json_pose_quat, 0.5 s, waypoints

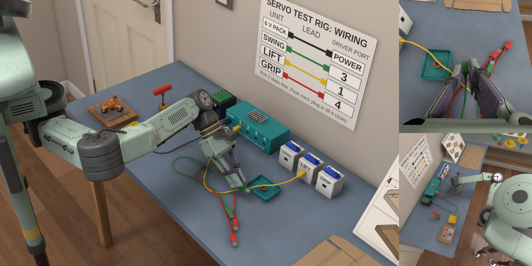R 670 -332 68, 22 -65 -72, -95 -32 0, 13. Base. Camera 137 -1165 1013, 35 70 -62, 90 -44 0
{"arm": {"position": [0.670, -0.332, 0.068], "rotation": [0.217, 0.755, -0.541, 0.301], "gripper": 0.013}, "base": [0.000, 0.000, 0.000]}

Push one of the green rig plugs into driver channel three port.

{"arm": {"position": [0.710, -0.262, 0.077], "rotation": [0.116, 0.880, -0.272, 0.371], "gripper": 0.000}}
